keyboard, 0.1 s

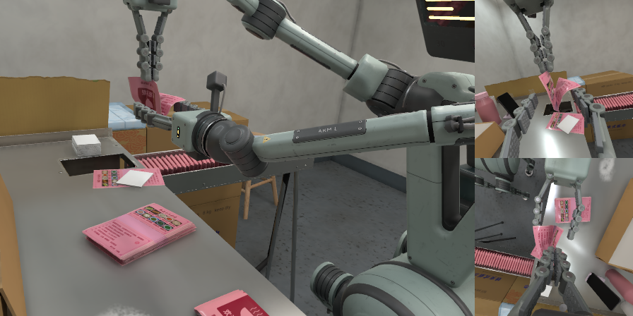R -154 102 716, 0 100 0, -81 0 -59, 2. L -126 165 688, -62 -2 78, 78 0 62, 69. Camera 1121, 3 34 94, 100 -9 0

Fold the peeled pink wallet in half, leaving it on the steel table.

R> x1 L> r3 s1
